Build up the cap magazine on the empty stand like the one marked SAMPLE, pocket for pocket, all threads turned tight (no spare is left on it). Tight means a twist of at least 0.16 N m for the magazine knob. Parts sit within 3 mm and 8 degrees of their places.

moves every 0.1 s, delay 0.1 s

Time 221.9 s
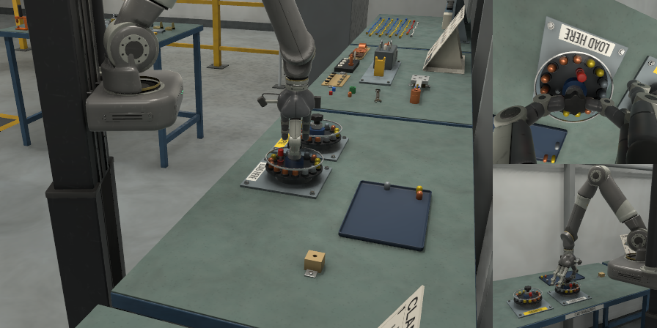C524 R535641599501600503520497598028t500473657i530600674m500525660r470599674e486486594

R500500500500549500500
R500500500500549500500
R500499501500549500500e494504524
R500500501500549500500
R500500500500549500500
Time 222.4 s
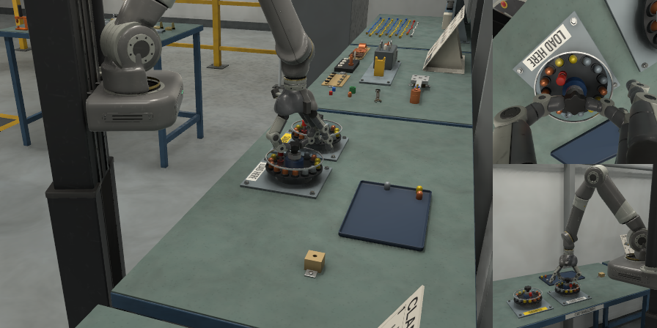C524 R535641599503600501592497539028t500473657i530599675m500525660r470596676e483487606

R500500500500548500500e493508527
R500500501500548500500
R500500501500549500500
R500500500500549500500
R500500500500549500500
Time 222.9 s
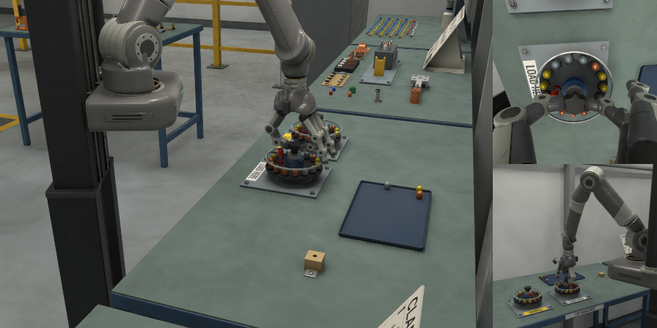C524 R535641598503600498585497447028t500473657i530599675m500525660r470596676e480492621

R500500501500549500500e492518532
R500500500499549500500
R500500500499549500500
R500500500500549500500
R501500500500548500500
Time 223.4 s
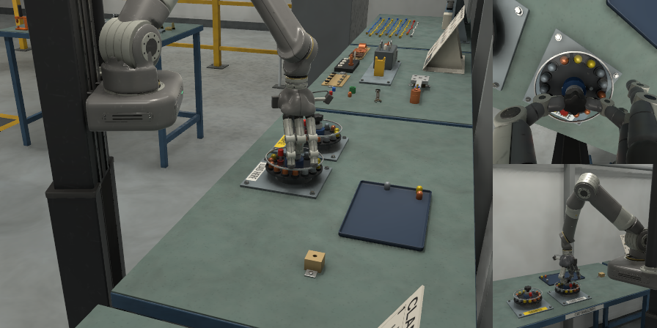C524 R535641599500600497504497400028t500473657i530599675m500525660r470596676e476501637

R500500500500548500500
R500500500500548500500
R500500500500545501500e497523520
R500500500500538500500
R500500500500529500500
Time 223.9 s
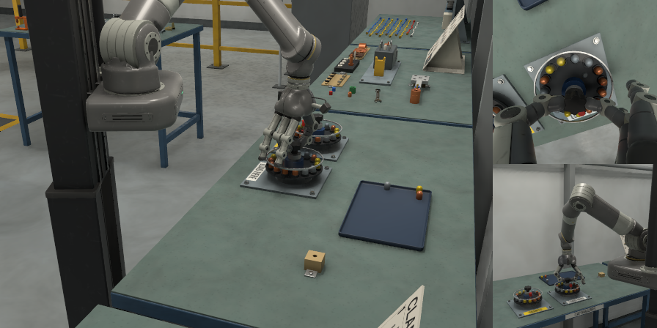C524 R535641599497600498424497435028t500473657i530599675m500525660r470596676e474513649

R500500500500521500500
R500500500500511500500
hold
hold
Rt500509496m500485493
R500500500500499500500t500503499m500494498
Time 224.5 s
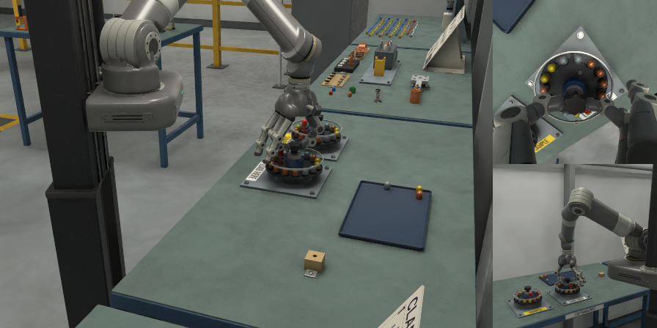C524 R535641599497600499410497457028t500473657i530599675m500525660r470596676e473518652

Rt500499500m500501500
Rt500498500m500501500
R500500500t500497500m500502500
Rt500496501m500503500
Rt500491500i500512492m500508500r500514493
R500500500500498500500t500493500i500515491m500507500r500517491
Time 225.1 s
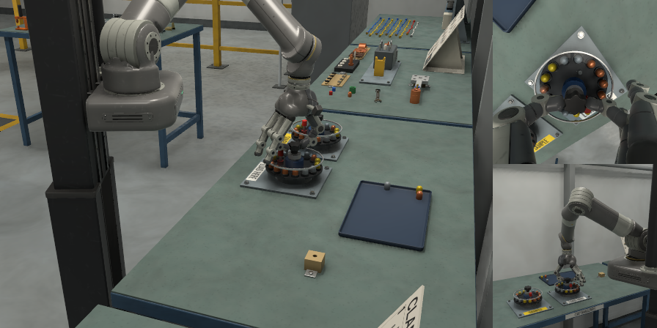C524 R535641599497600499410497457035t500470657i530599675m500528660r470596676e473518652

R500500499500490500500t500496500i500516490m500504500r500516490
R500500499500480500500i500513490r500514490
R500500500500468500500i500507494r500513490
R500499500500458500500
R500499500500453500500r500505496
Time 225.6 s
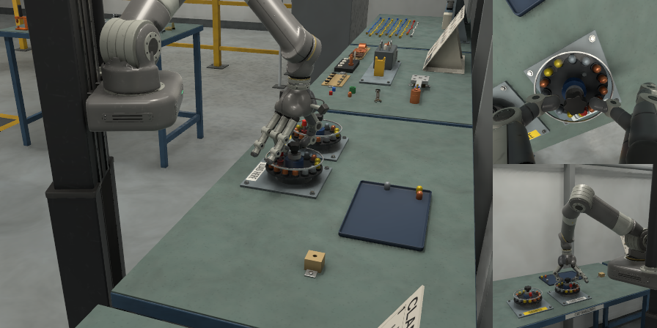C524 R535642599498600498428497431047t500464657i530617663m500534660r470620661e474514649

R500500500500452500500i500505496e502480482
R499500500500452500500
R499499500500451500500i500505496
R500499500500451500500i500504496
R500500499500451500500i500503497
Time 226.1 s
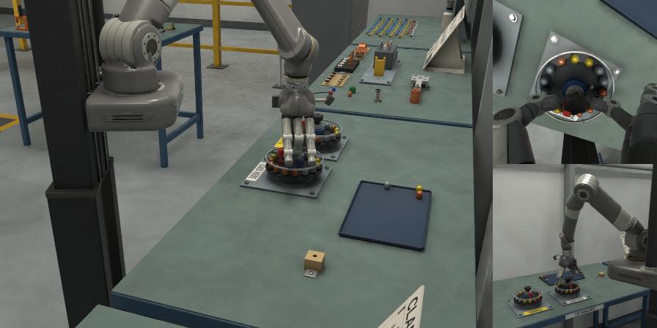C524 R535641599500600497513497401047t500464658i530622660m500534660r470624658e476501637

R500500500500451500500
R500499500500451500500e506485475
R500499500500451500500
R500500500500451500500
R500500499500452500500
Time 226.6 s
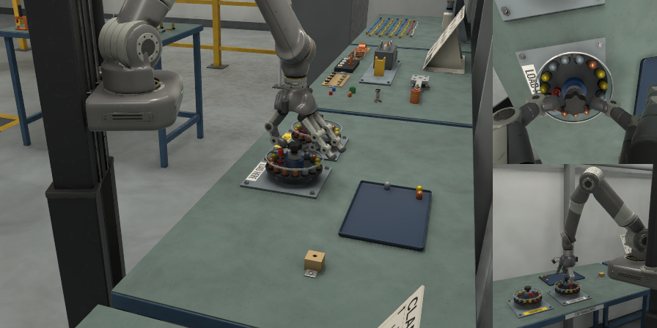C524 R535641599503600498589497455047t500464658i530625657m500534660r470624658e479492622

R499500499501452500500
R499500500501451500500e506493475
R500499499500451500500
R500499500500452500500
R501500500500452500500
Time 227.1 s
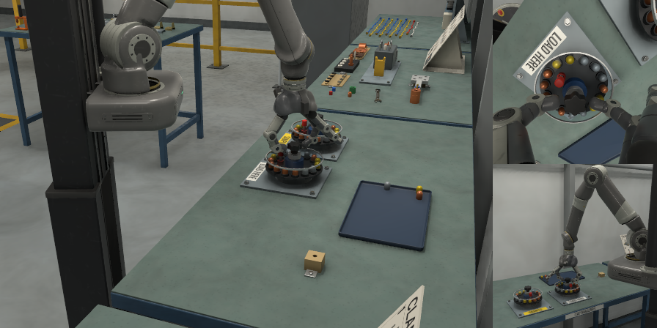C524 R535641599503600501588497548047t500464658i530625657m500534660r470624658e483487607

R501500499500451500500
R500500500500451500500
R499500500500452500500
R500500499500452501500e505500485
R500500500500451501500
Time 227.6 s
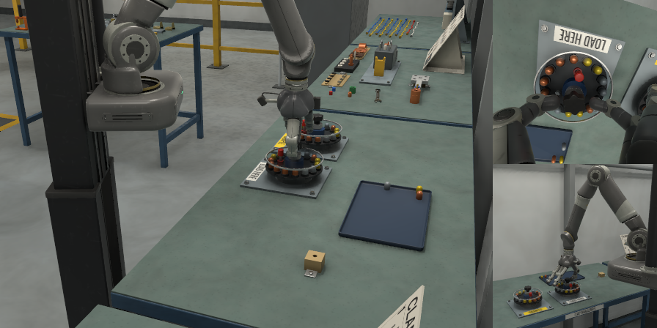C524 R535641599501600503511497599047t500464658i530625657m500534660r470624658e486486595

R500500500500452500500
R500500499500457500500
R500500500500462500500
R500500500500471500500
R500500500500480500500
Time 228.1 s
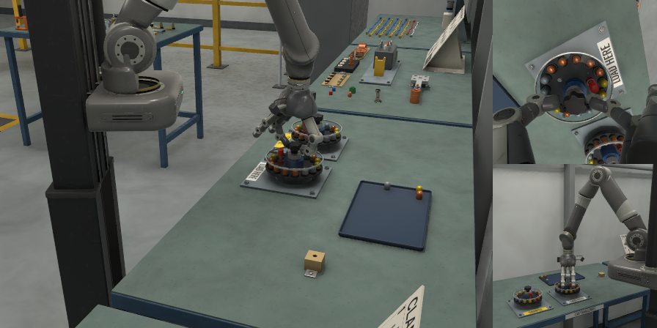C524 R535641599498600502430497571047t500464658i530625657m500534660r470624658e488486587

R500500500500490500500
hold
hold
R500500500500500500500t500503500m500496500
Rt500511500m500488500
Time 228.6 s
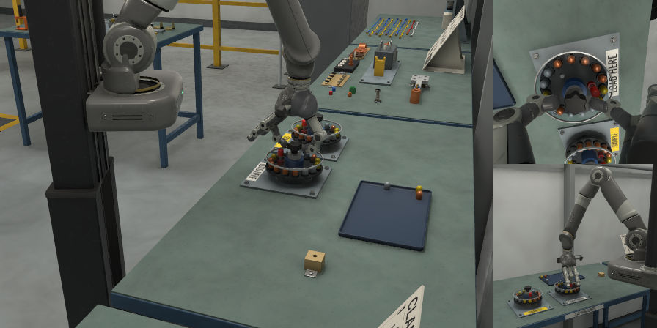C524 R535641599498600502418497557047t500464658i530625657m500534660r470624658e489486585

Rm500488500
Rt500502500m500499500
Rt500502499i500497502m500497497r500499501
Rt500506497i500493506m500489494r500496503
Rt500512494i500492506m500481490r500492506
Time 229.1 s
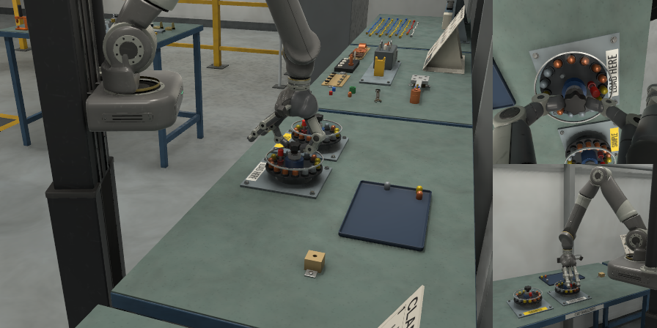C524 R535642599497600502418497557032t500471658i530623658m500527660r470623658e489486585

R500499500500501500500i500492506r500492506
R500499500500510500500t500512495i500492506m500481491r500492506
R500499500500522500500t500512495i500492505r500492505
R500499500501535500500i500492505m500480491r500492505e496498512
R500499500501545500500i500492505r500492505
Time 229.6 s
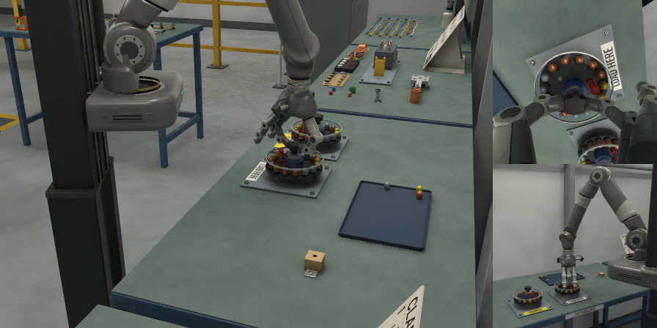C524 R535642599498600502434497575028t500473657i530610668m500525659r470610668e489486586

R500499500500549500500i500492505r500492505
R500499500500551500500t500512495i500492504r500492505
R500499500500552500500i500492504r500492504
R500499500500551500500i500493503
R500499500500551500500
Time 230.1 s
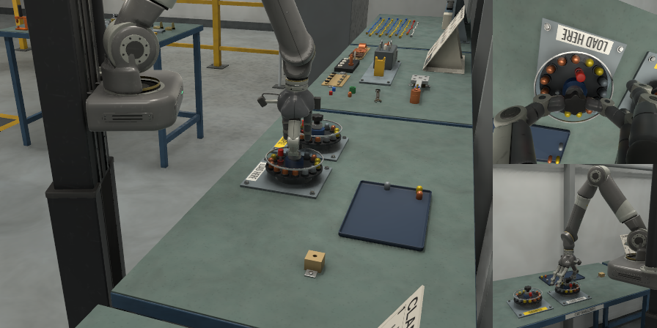C524 R535642599501600503525496597028t500473657i530598674m500525659r470598675e486486595

R500499500500551501500r500497501e494503525
R500500501500551501500
R500500501500551500500
R500499501500551500500
R500500500499551500500
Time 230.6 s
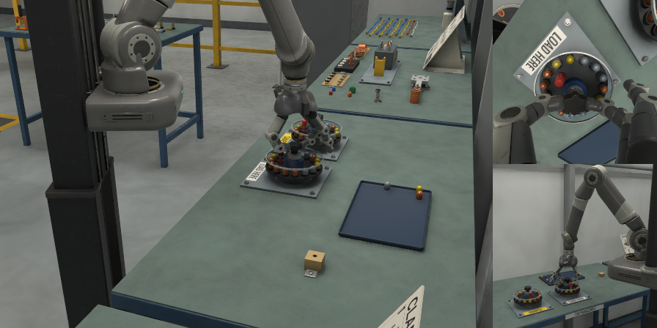C524 R535642599503600501595497530028t500473657i530595676m500525659r470595676e483488608

R500500501499551500500
R500500501500552500500e492512531
R500500500500552500500
R500500501499551500500
R500500500500551500500
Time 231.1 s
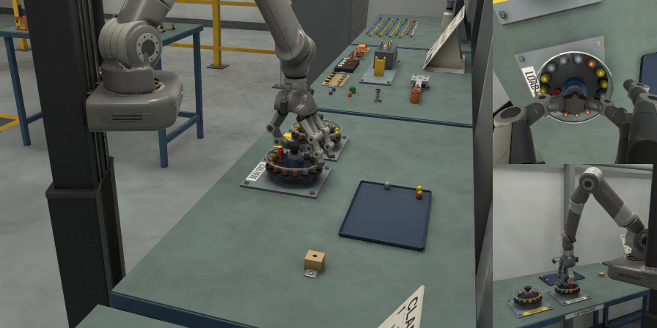C524 R535642598502600498576497435028t500473657i530595676m500525659r470595676e479493624

R500500500500551500500e493519531
R500500500500551501500
R500500500499551500500
R500500500499551500500
R500500500500550500500
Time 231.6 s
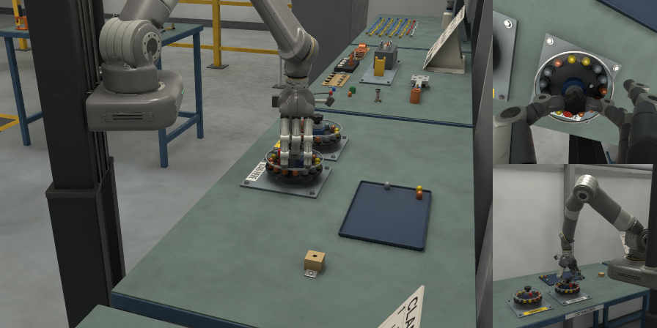C524 R535642599500600497485497401028t500473657i530595676m500525660r470595676e476504640

R500500500500544500500
R500500500500537500500e497520517
R500500500500528500500
R500500500500520500500
R500500500500514501500
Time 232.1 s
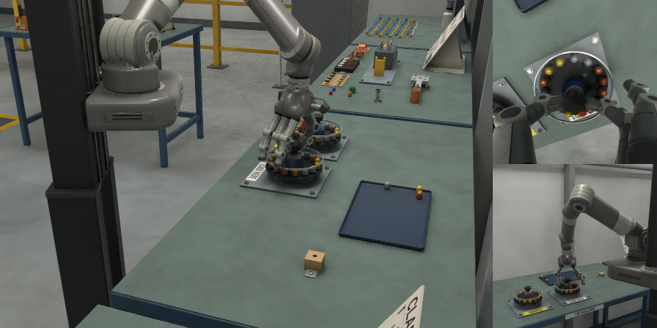C524 R535642599498600498424497435028t500473657i530595676m500525660r470595676e474515650

R500500500500510501500
hold
R500500500500502500500
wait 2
Rt500506498m500489496
Rt500500501m500499500
Rt500498500m500501500
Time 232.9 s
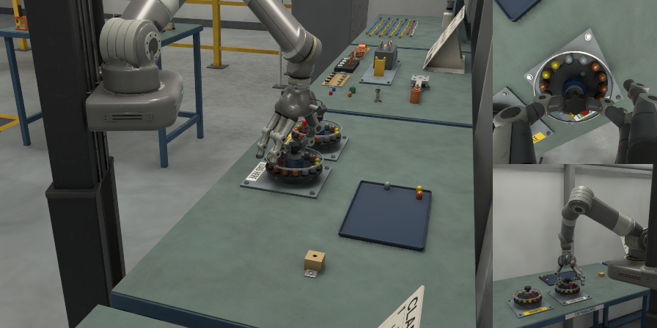C524 R535642599497600498417497444029t500473657i530595676m500525660r470595676e474516651

R500500500t500497500m500502500
Rt500496500m500503500
Rt500492500i500509496m500507499r500509496
Ri500519490r500519490
Rt500495500i500517490m500504500r500520488
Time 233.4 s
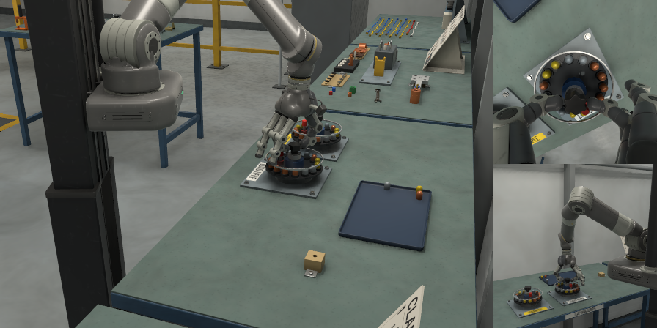C524 R535642599497600498417496445041t500467658i530600674m500532660r470600674e474517652

Ri500516489r500516489
Ri500512491r500512491
R500495499r500509493
R500486499i500506495
R500473500r500502498
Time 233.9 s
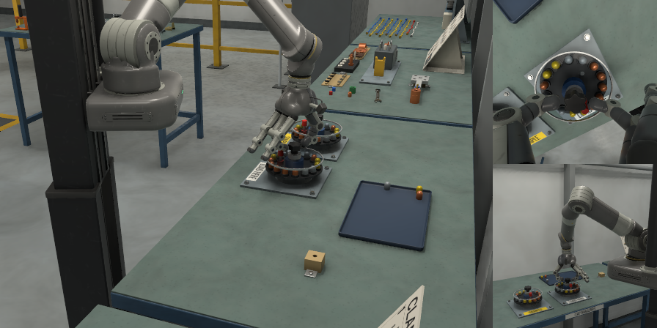C524 R535640598497600498417496445047t500464658i530622659m500534660r470623658e473516651

R500461500
R500455500
R500456500r500503497
R500461500
R500469500
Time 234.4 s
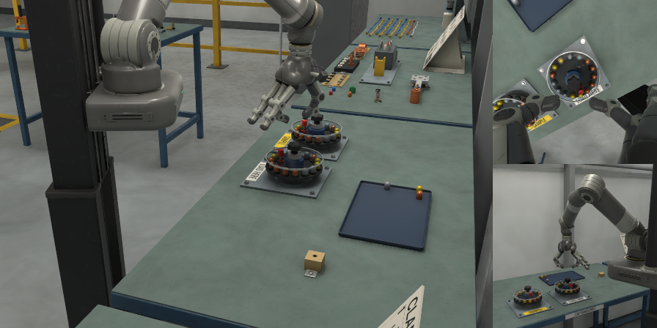C524 R535618599498600498416497445047t500464658i530624657m500534660r470622659e464504647

R500478499
R500486499
R500492500
hold
hold
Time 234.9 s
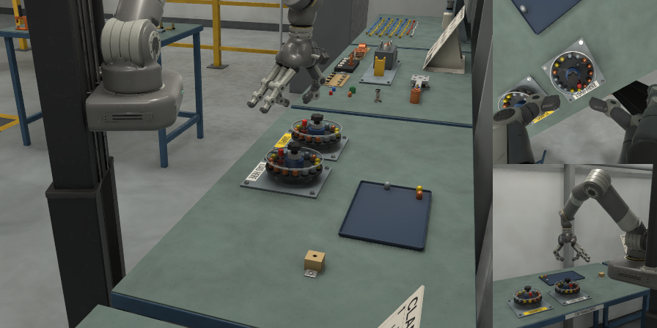C524 R535609598497600498416497445047t500464658i530624657m500534660r470622659e458499644

hold
hold
hold
hold
hold
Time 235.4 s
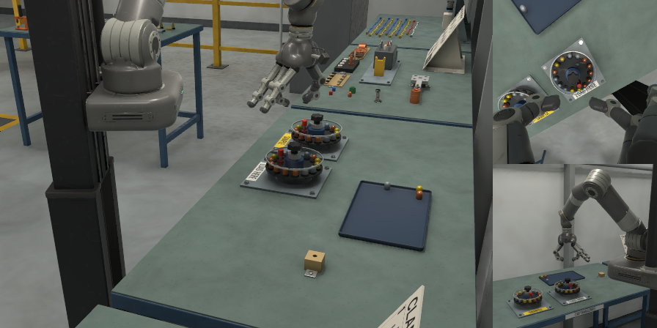C524 R535609599497600498416496445047t500464658i530624657m500534660r470622659e459499644

hold
hold
hold
hold
hold
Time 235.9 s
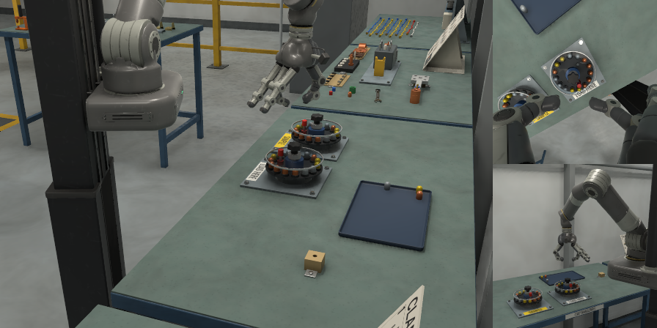C524 R535609599497600498416496445047t500464658i530624657m500534660r470622659e459499644

done
